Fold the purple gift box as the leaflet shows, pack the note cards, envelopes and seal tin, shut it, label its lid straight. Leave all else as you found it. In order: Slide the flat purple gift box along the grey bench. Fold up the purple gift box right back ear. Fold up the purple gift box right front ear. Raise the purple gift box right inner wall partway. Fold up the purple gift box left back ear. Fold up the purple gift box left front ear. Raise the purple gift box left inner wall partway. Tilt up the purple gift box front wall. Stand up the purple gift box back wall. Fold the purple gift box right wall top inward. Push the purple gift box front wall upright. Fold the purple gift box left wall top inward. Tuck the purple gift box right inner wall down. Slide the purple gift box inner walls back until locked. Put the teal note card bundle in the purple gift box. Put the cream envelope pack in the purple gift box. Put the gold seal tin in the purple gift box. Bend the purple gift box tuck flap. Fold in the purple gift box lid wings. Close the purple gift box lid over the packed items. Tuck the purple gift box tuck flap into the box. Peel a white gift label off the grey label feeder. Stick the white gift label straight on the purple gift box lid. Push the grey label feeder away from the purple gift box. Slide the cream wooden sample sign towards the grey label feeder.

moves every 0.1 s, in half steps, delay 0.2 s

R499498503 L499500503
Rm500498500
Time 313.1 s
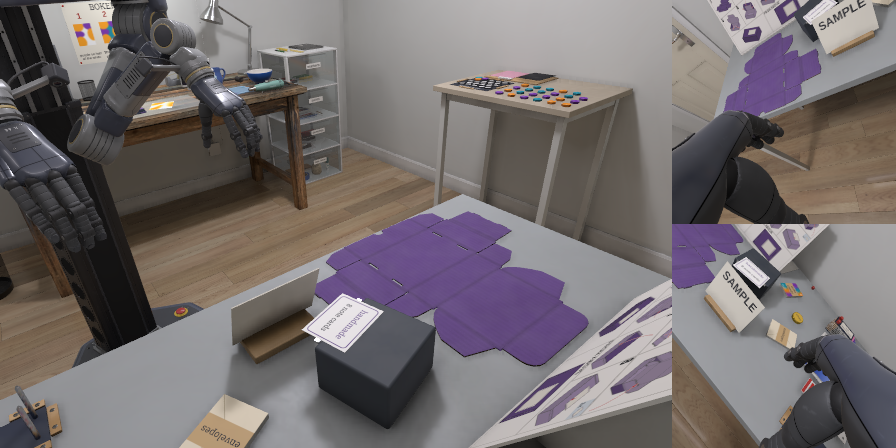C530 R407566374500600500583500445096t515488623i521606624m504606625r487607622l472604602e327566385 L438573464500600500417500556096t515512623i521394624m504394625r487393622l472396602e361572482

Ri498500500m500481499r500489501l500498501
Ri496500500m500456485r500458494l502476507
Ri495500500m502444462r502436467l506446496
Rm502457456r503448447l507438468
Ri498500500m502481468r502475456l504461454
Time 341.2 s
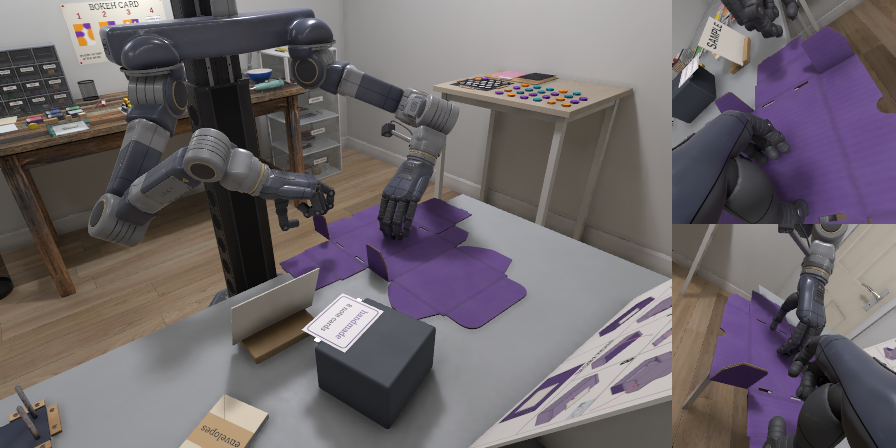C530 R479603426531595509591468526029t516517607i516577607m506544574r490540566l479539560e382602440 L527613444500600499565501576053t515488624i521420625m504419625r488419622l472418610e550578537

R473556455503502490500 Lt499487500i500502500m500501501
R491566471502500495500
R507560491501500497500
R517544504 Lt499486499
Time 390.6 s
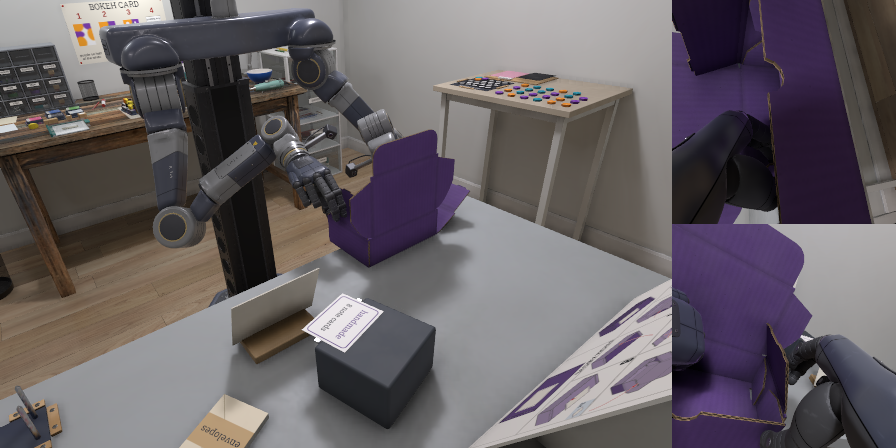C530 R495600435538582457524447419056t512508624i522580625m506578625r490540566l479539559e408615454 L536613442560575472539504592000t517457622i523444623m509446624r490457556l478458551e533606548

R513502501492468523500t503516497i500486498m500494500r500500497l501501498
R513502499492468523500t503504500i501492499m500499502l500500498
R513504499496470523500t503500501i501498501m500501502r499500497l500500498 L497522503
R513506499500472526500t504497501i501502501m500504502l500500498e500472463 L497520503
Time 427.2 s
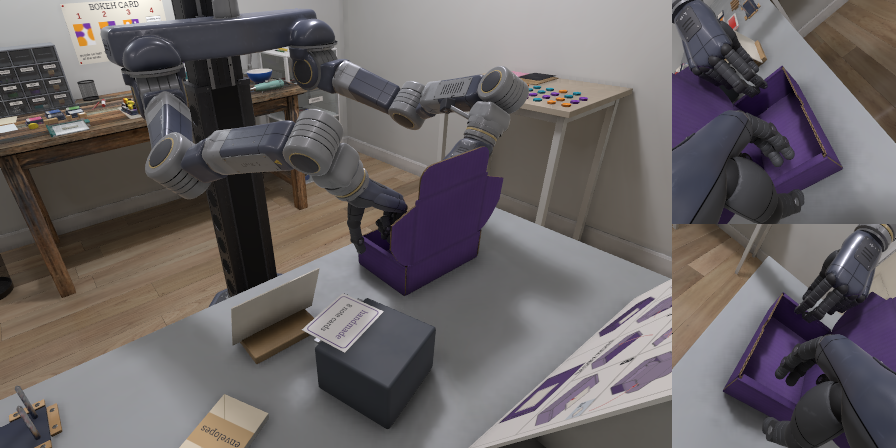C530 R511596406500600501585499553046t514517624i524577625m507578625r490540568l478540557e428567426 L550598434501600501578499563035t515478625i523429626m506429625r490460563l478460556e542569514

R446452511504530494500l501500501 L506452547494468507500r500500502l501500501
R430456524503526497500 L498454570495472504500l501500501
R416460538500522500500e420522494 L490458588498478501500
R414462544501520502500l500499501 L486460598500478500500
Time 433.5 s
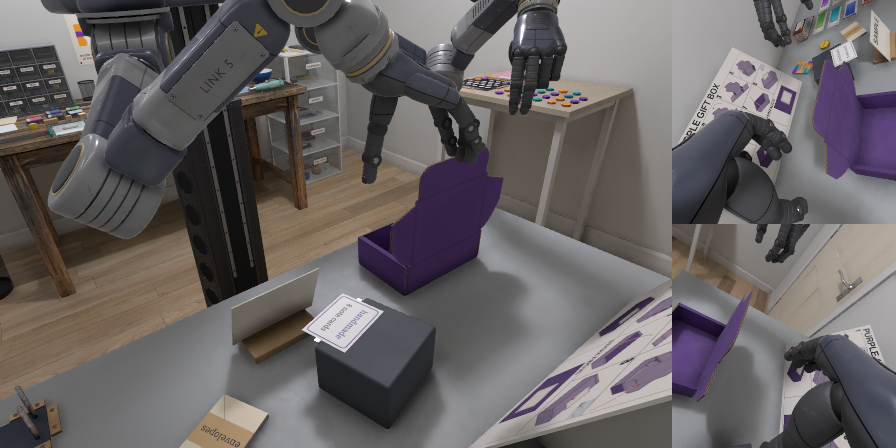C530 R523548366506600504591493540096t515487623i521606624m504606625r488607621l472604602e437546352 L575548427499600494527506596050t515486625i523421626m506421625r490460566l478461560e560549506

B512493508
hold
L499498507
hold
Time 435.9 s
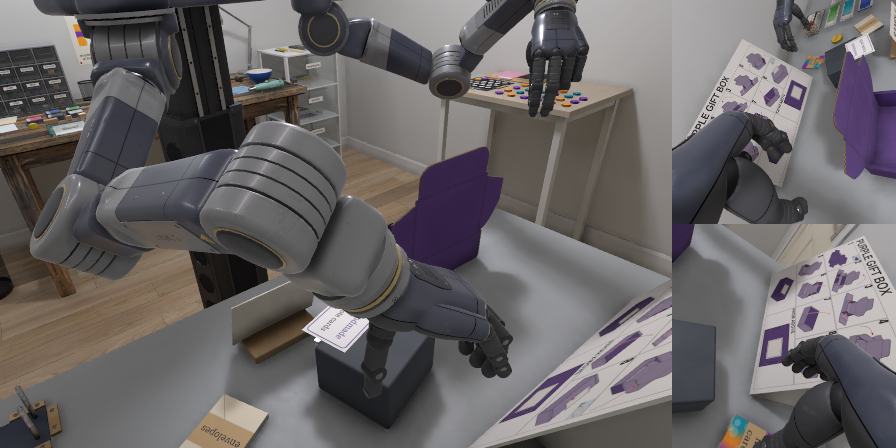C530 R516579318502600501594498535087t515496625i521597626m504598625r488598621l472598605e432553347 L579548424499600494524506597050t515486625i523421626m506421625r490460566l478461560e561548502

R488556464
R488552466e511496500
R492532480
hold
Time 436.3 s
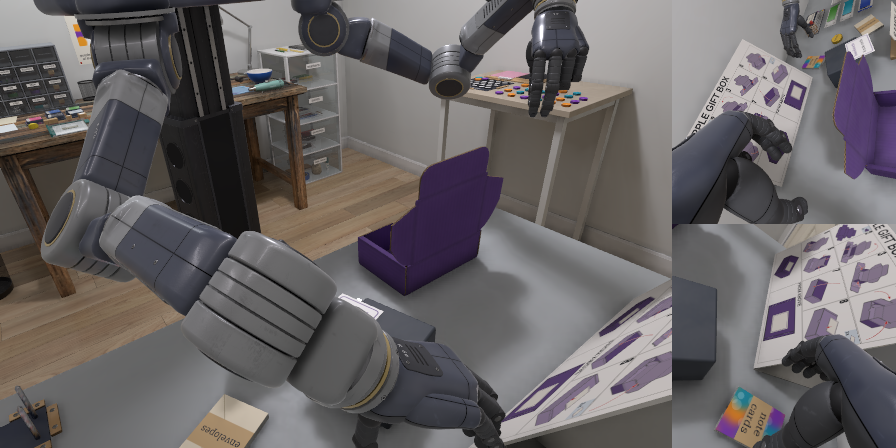C530 R513594308502600501594498535087t515496625i521597626m504598625r488598621l472598605e434555348 L579547424499600494524506597050t515486625i523421626m506421625r490460566l478461560e561548502

hold
hold
R497528503t500502500i500498500m500498500r500498500l500499501
R498556505t500503500i500499500m500499500r500495500l500496502
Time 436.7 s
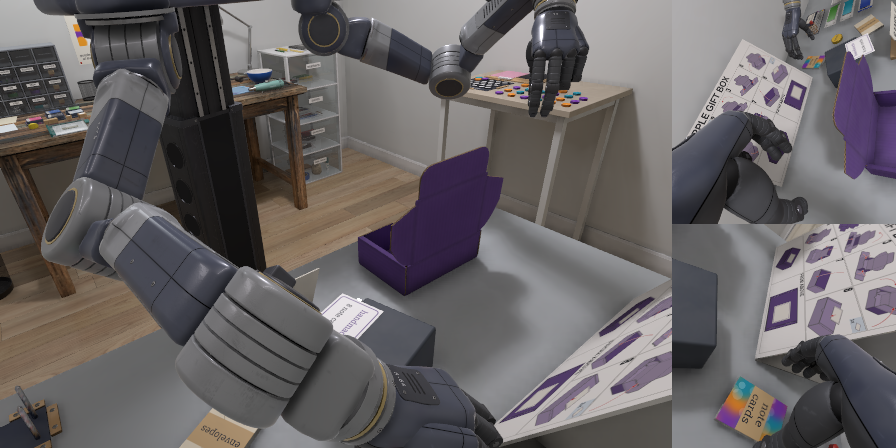C530 R513595307502600501594498535087t515496625i521597626m504597625r488598621l472598605e434555348 L579548424499600494524506597050t515486625i523421626m506421625r490460566l478461560e561548502

R498566505t500502500i500498500m500497500r500497500l500499500
R497558503t500503500i500496500m500496500r500497500l500498501
R499544503t500501500i500499500m500499500
R500532504t500507500i500497500m500498500r500496500l500497501
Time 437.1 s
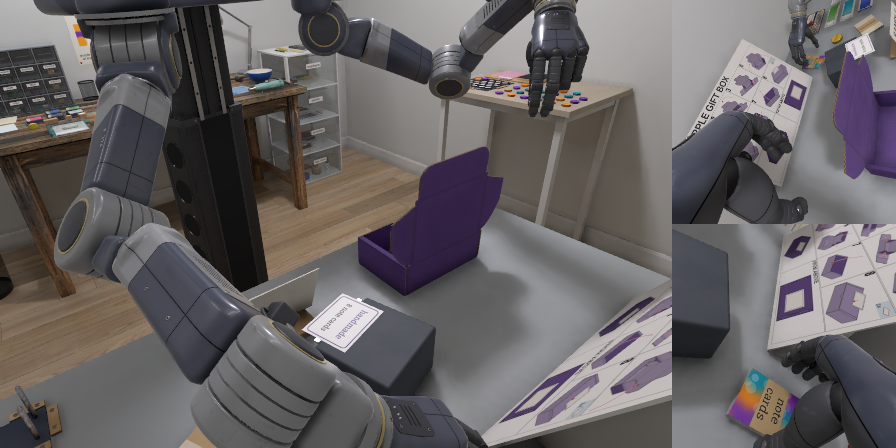C530 R512606308502600501594498535082t515498625i521595626m504595625r488594621l472595607e435558350 L579548424499600494524506597050t515486625i523421626m506421625r490460566l478461560e561548502

R499522503t500505500i500495500m500493500r500493500l500492502
R498518501t500509499i500489499m500488500r500488500l500489502
Rt500509500i500489500m500488500r500489500l500493501
R499502503t500509500i500496500m500495500r500495500l500496500
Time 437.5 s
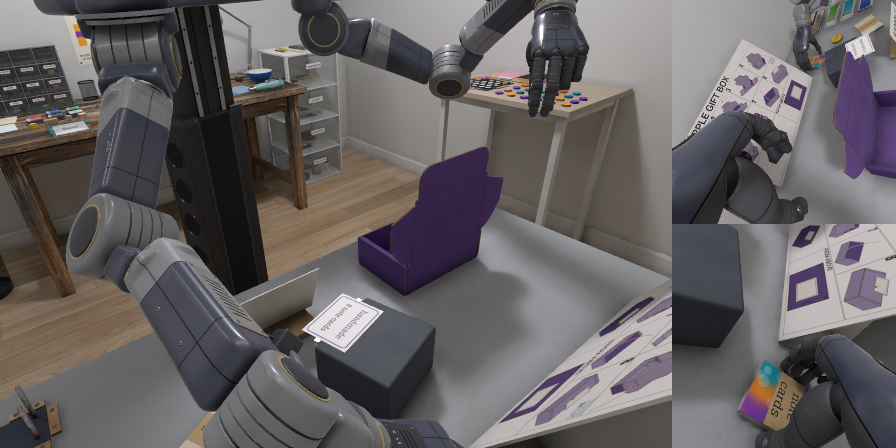C530 R512614308502600501594498535067t515506625i521588626m504588625r488587621l473586609e437561352 L579548424499600494524506597050t515486625i523421626m506421625r490460566l478461560e561548502

Rt500501500m500501500r499500500l500497500
Rt500507500i500497500m500499500r500499500
Rt500512500i500494500m500497500
Rt500516499i500492499m500496499
hold
Rt500516499i500492499m500496499r500498500l500499500
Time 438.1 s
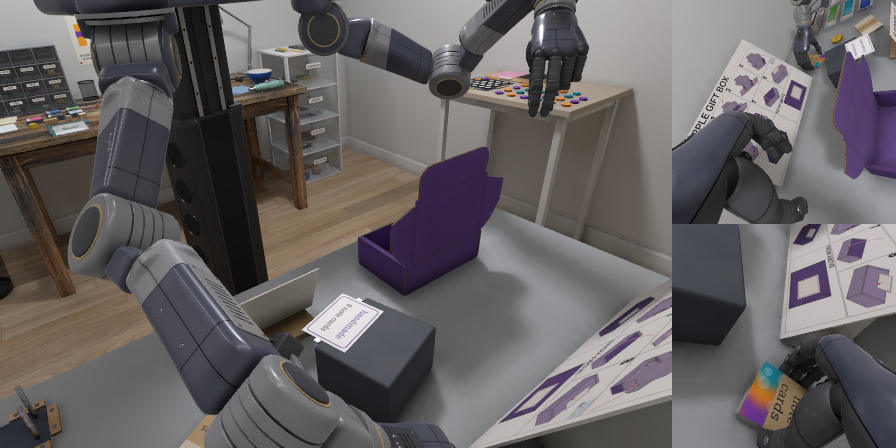C530 R512614308502600500594498535061t515507624i521583625m504583625r487583622l472580610e437561352 L579548424499600494524506597050t515486625i523421626m506421625r490460566l478461560e561548502

R499500503
hold
R499494503
R499468503
R499438503e488480487
R496422502
R496422502
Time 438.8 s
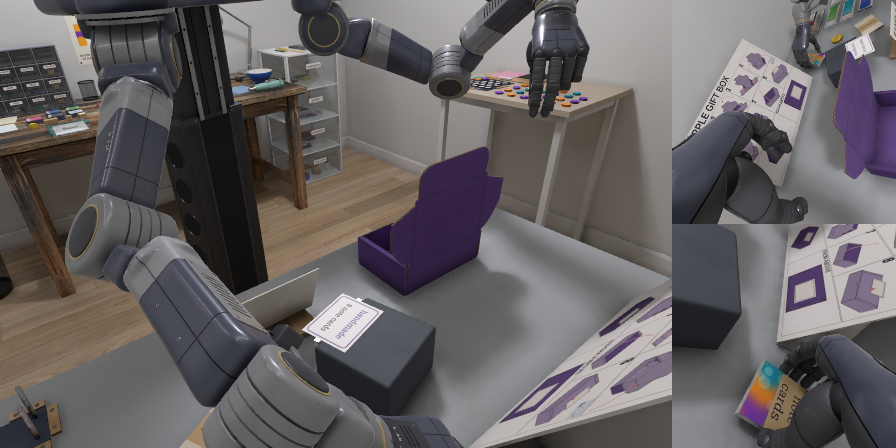C530 R513610308502600500594498535061t515508624i521583625m504583625r487583622l472580610e436560351 L579548424499600494524506597050t515486625i523421626m506421625r490460566l478461560e561548502

R499424503
R499424503
R499426503
R498428505
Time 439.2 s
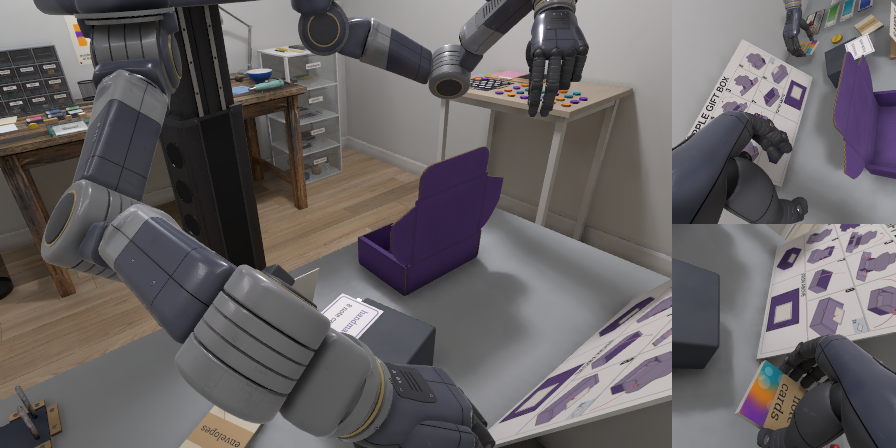C530 R512591308502600500594498535061t515508624i521583625m504583625r487583622l472580610e434554348 L579548424499600494524506597050t515486625i523421626m506421625r490460566l478461560e561548502

R497434514e495476489
R494444522e492482490
R491452532e488494496
R491458547500496500500e485502500
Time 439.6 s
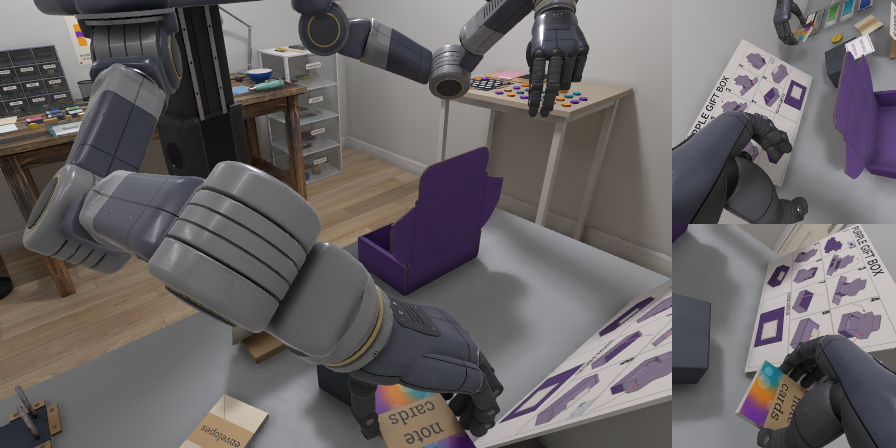C530 R512577310502600500594498535061t515508624i521583625m504583625r487583622l472580610e432549345 L579548424499600494524506597050t515486625i523421626m506421625r490460566l478461560e561548502

R487472568500494500500
R483484585500492500500
R480496599502492499500
R480504605503492501500
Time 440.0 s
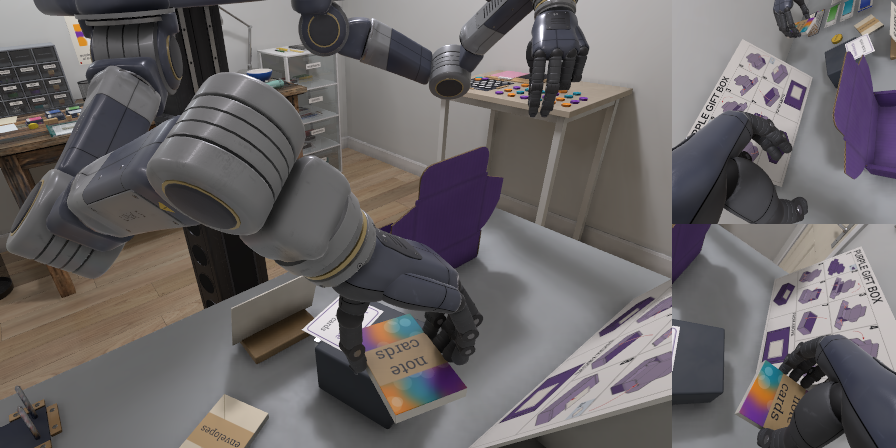C530 R510571321502600500593498537061t515508624i521583625m504583625r487583622l472580610e428551346 L579548424499600494524506597050t515486625i523421626m506421625r490460566l478461560e561548502

R479506608501492502500e475538523
R480506610500492500500e477536524
R480506610502490499500e483536526
R478506610502490499500
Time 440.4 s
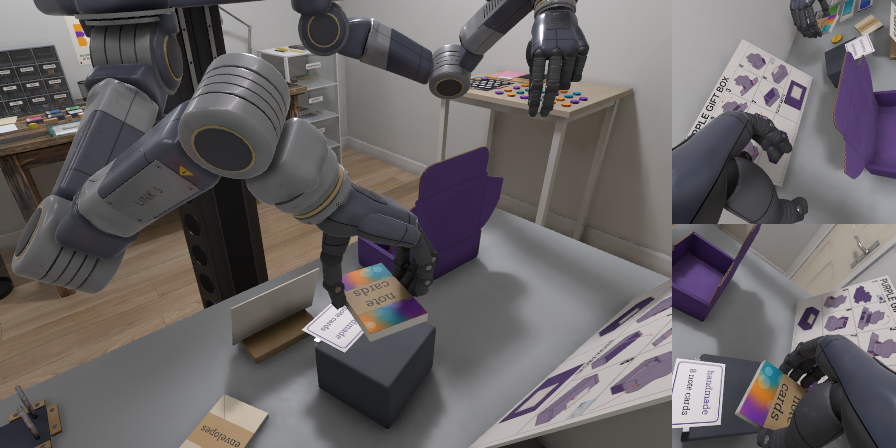C530 R505572347502600500590498544061t515508624i521583625m504583625r487583622l472580610e421563352 L579547424499600494524506597050t515486625i523421626m506421625r490460566l478461560e561548502

R477508609501492502500
R479508608501492502500
R479506608500492500500
R479506608502492499500e502524521
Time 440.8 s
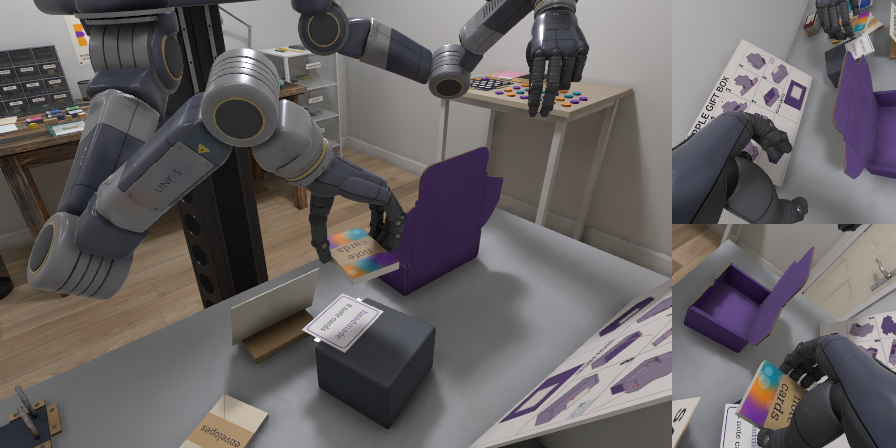C530 R501573368502600500587498549061t515508624i521583625m504583625r487583622l472580610e419569357 L579548424499600494524506597050t515486625i523421626m506421625r490460566l478461560e561548502

R479506608502492499500e505520517
R481506607500490500500e514518518
R494510597500492500500e526516515
R509516587500494500500e534512510
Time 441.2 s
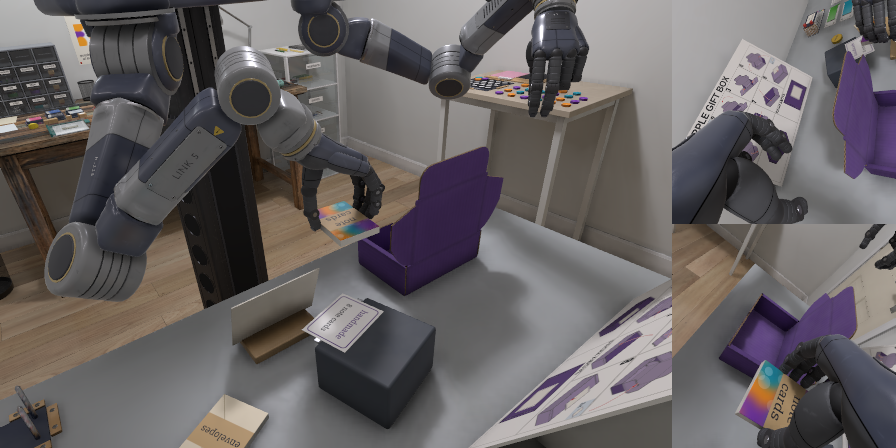C530 R496575394502600500584498555060t515508624i521583625m504583625r487583622l472580610e420576363 L579547424499600494524506597050t515486625i523421626m506421625r490460566l478461560e561548502

R529522570
R545526553502498499500
R560530541
R570532534
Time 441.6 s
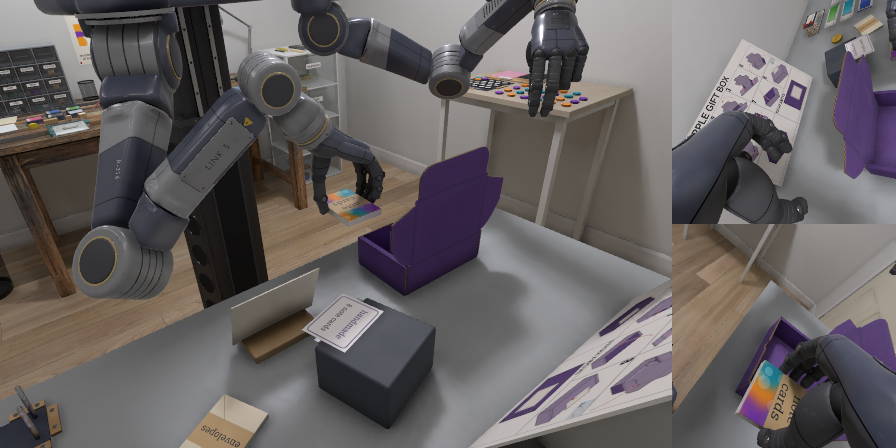C530 R500579409502600500582498557060t515508624i521583625m504583625r487583622l472580610e426577365 L579548424499600494524506597050t515486625i523421626m506421625r490460566l478461560e561548502

R574534533
R574534533
R576532532
R570530528e554486506
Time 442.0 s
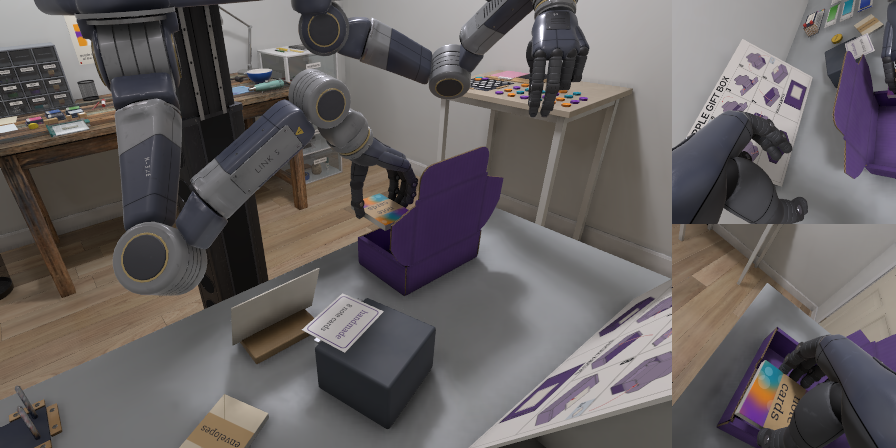C530 R516587417501600501582498558060t515508624i521583625m504583625r487583622l472580610e438577366 L579548424499600494524506597050t515486625i523421626m506421625r490460566l478461560e561548502

R543518515
R512506504
R499498498t501515499i499492500m500496500
L496498500
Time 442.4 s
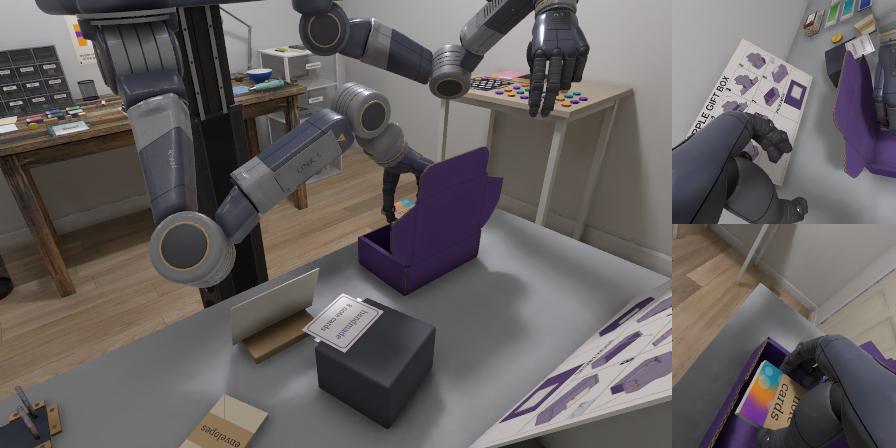C530 R528592422501600501582498558060t515508624i521583625m504583625r487583622l472580610e449575367 L579548425499600494524506597050t515486625i523421626m506421625r490460566l478461560e561548502

hold
hold
R499500498
R498500496
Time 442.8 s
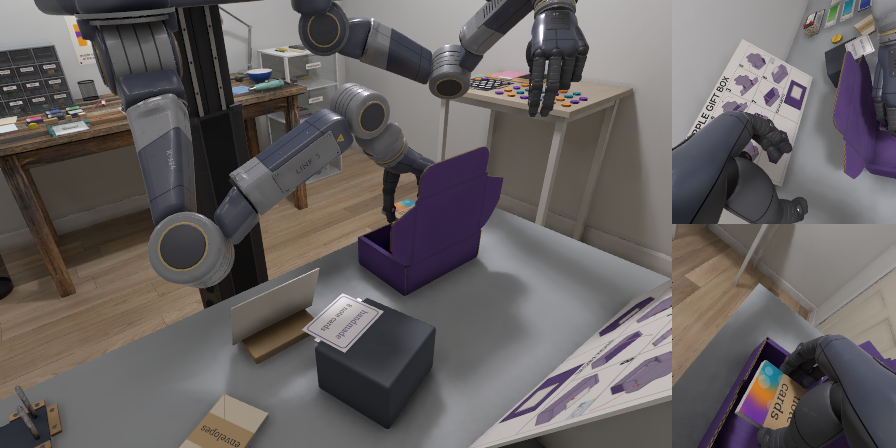C530 R528592422502600501582498558060t516508624i521583625m504583625r487583622l472580610e448575367 L579548425499600494524506597050t515486625i523421626m506421625r490460566l478461560e561548502

R497500497
hold
hold
R509518490
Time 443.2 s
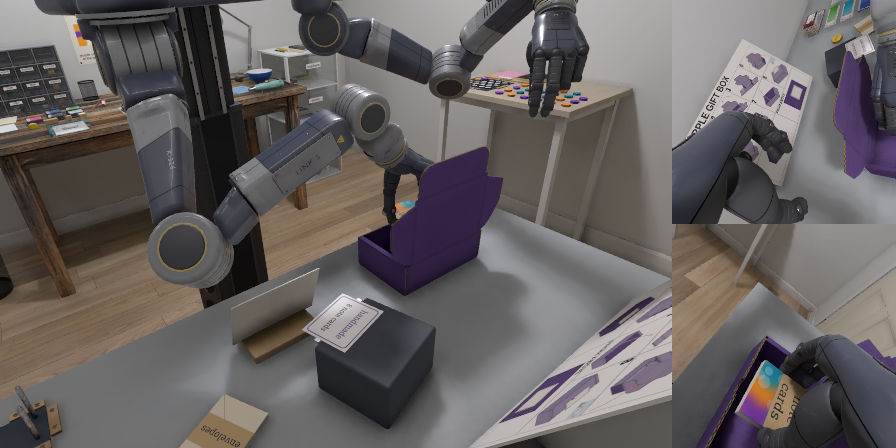C530 R528592421502600501582498558060t516508624i521583625m504583625r487583622l472580610e448575367 L579548424499600494524506597050t515486625i523421626m506421625r490460566l478461560e561548502

R520536481
R518550482
R511558489500498500500
R502562495
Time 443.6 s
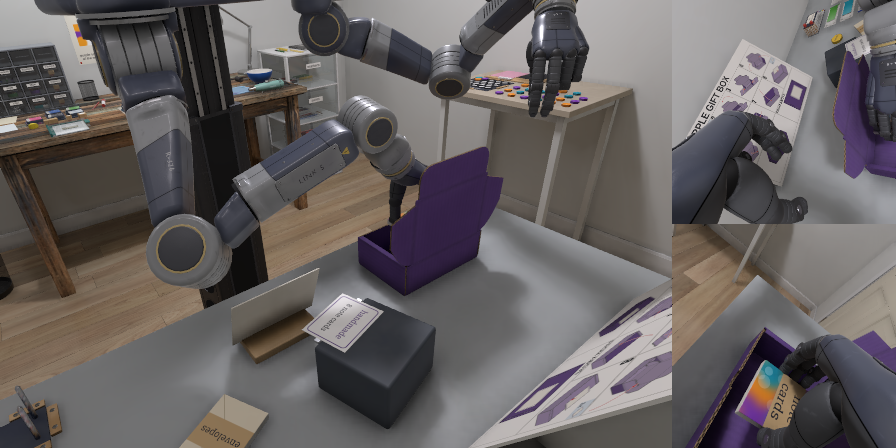C530 R531599418502600501582498558060t516508624i521583625m504583625r487583622l472580610e446577369 L579548424499600494524506597050t515486625i523421626m506421625r490460566l478461560e561548502

R499558498
R497546499
R497530499t499515499r501497500
R498514501
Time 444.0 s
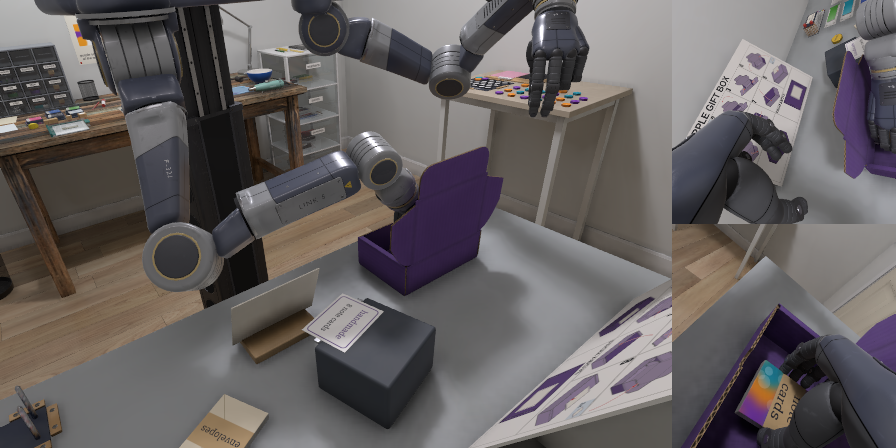C530 R532612418501600501581498558060t516508624i521583625m504583625r487583622l472580610e442581373 L579548425499600494524506597050t515486625i523421626m506421625r490460566l478461560e561548502

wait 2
Rt499511500i500494500m500497500r500498500
Rt500504500i500498500m500499500r500499500
Rt500499500i500501500m500501500r500501500l500501500
R497500499t500498500i500502500m500502500r500502500l500503500
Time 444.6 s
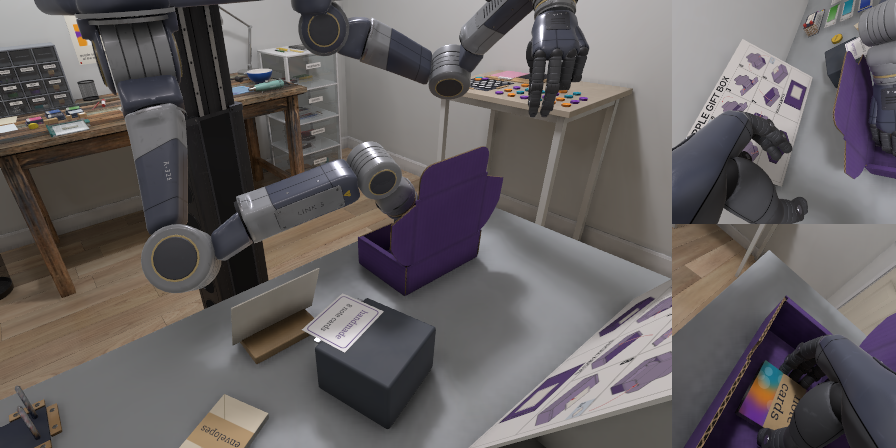C530 R532613418502600501581498558063t516506624i521584625m504584625r488583622l472580610e442582373 L579548425499600494524506597050t515486625i523421626m506421625r490460566l478461560e561548502

Rt500497500i500504500m500504500r500504500l500504500
Rt500496500i500504500m500505500r500505500l500505500
Rt500492500i500507500m500508500r500509500l500511498
Rt500492500m500506500l500510498
Rt499493500
hold
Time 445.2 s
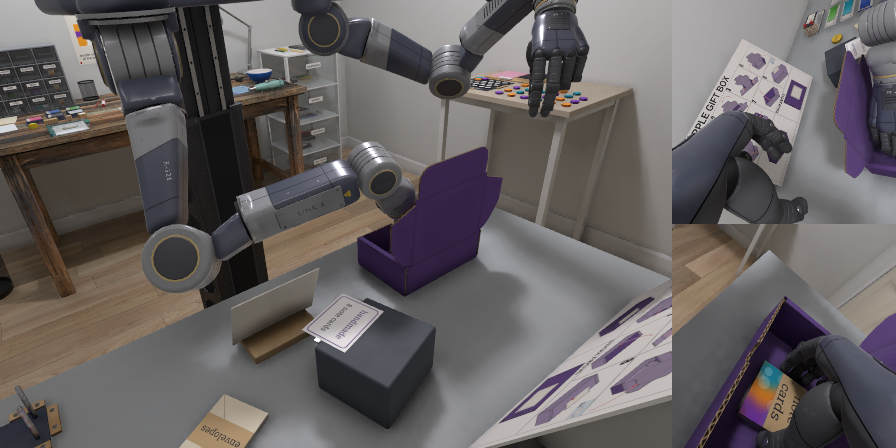C530 R532613418502600501581498558071t515504625i521589626m504589626r488589622l472587609e442582373 L579548425499600494524506597050t515486625i523421626m506421625r490460566l478461560e561548502

Rt499500500
Rt500506501i500498500m500499500
Rt501512501i500495501m500497500
R498494501t501516501i500493501m500496500
R498486501i500494500e507492491
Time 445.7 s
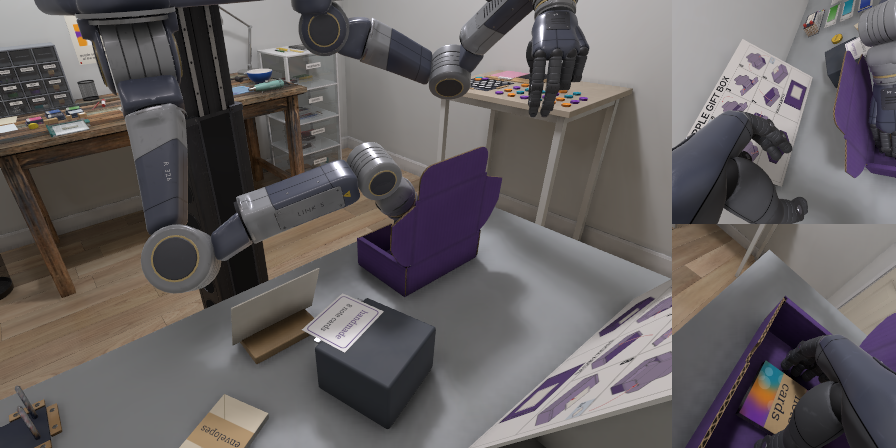C530 R532613417502600501581498558078t515499625i521592626m504593626r488593622l472594607e442582373 L579548424499600494524506597050t515486625i523421626m506421625r490460566l478461560e561548502

R496466502t500494499i500505499m500502500e513486484
R495446504t499490499e518480482
R492432507t499489498i500506499
R485430510t500499499i500499500m500498500r500497500l500497501
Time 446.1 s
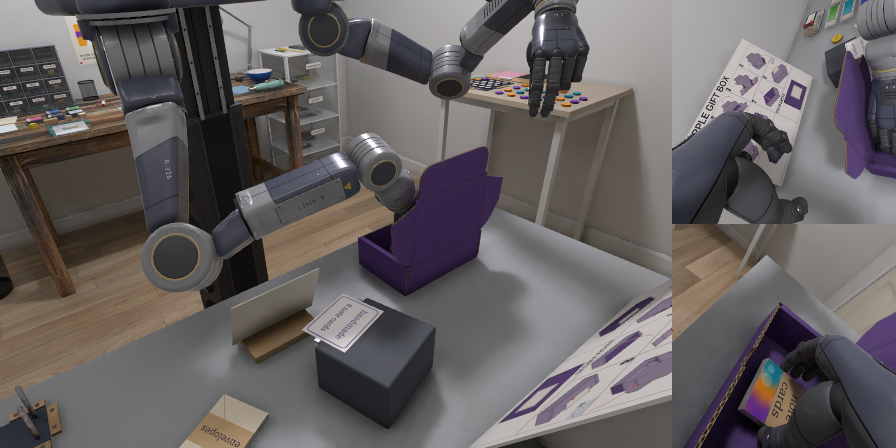C530 R532608418502600501581498558068t515507625i521590626m504591626r488593622l472594607e443580371 L579548424499600494524506597050t515486625i523421626m506421625r490460566l478461560e561548502

R471430509500502500500t500504500m500498500
R457430505500506500500t500504500i500496500m500498500
R437436489500516500500t500506500i500497500
R421446471500524500500t500501500i501500500r500499500
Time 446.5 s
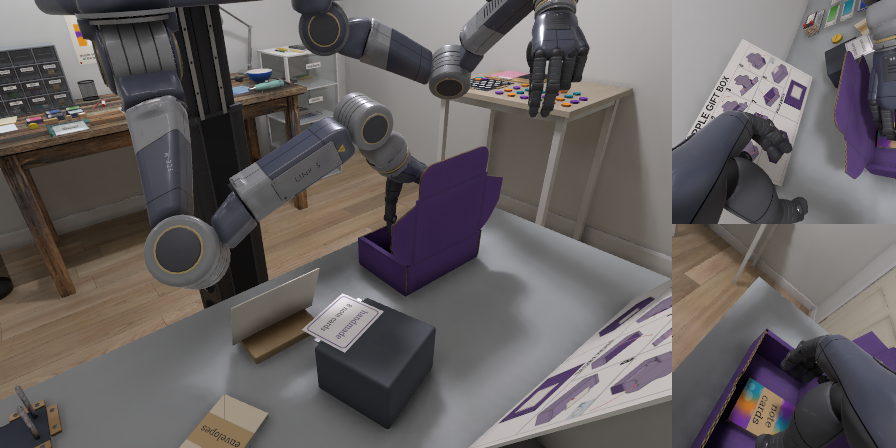C530 R528593420502600501582498557073t515503624i521591625m504590626r488591622l472591608e446576368 L579548425499600494524506597050t515486625i523421626m506421625r490460566l478461560e561548502

R411452463501528502500i501500500m500499500e443508493
R408454460501530502500t500498500e443506493
R407456458498530501500e445506497
R415458461499526503500i499500500e454504497
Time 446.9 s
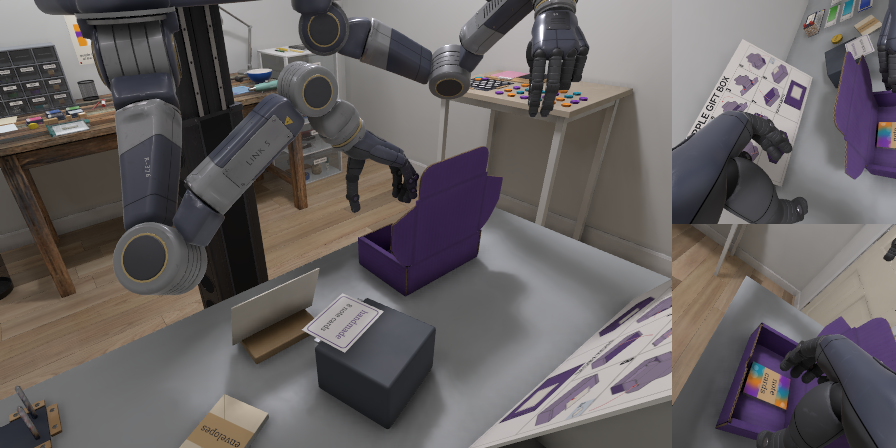C530 R511581413502600501591497541069t515505624i522589625m504590626r488590622l472591608e438577366 L579548424499600494524506597050t515486625i523421626m506421625r490460566l478461560e561548502

R447474476501516502500e473498498
hold
hold
hold
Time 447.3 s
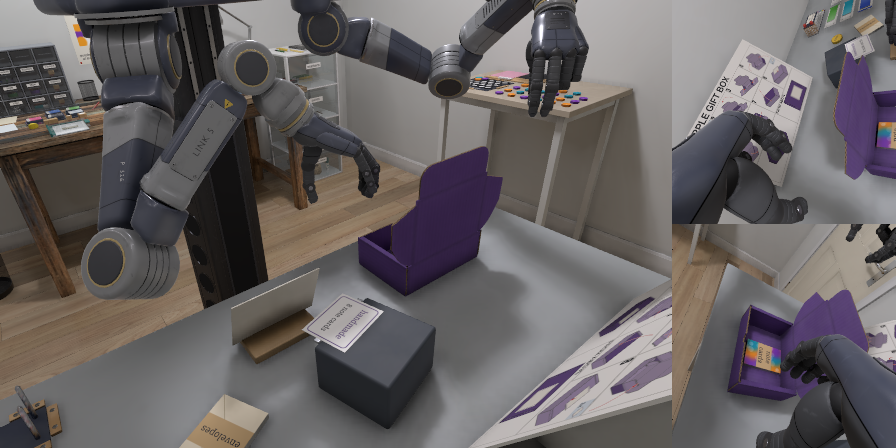C530 R497574407503600501596497526070t515504624i521589625m504589626r488590622l472591608e427579366 L579548424499600494524506597050t515486625i523421626m506421625r490460566l478461560e561548502

R498500501
hold
Rt500498501i500502500m500501500
Rt500489500i500513497m500507499r500503499
Rt498476495i500526491m500517496r500514497l500507497
Rt500469488i500534484m500533487r500528491l499516492
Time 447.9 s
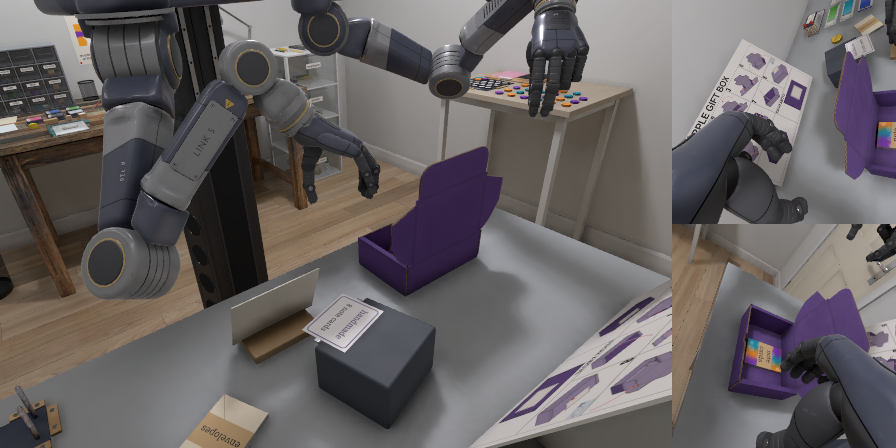C530 R497574407502600501596498527072t515503625i521590625m504590626r488590622l472591608e428578366 L579548424499600494524506597050t515486625i523421626m506421625r490460566l478461560e561548502

Rt503471484i500525487m500532485r500531488l498528481
Rt501482487r500527486l498526479
Rt499491491i500507495m500511493
Rt499497496l499507492
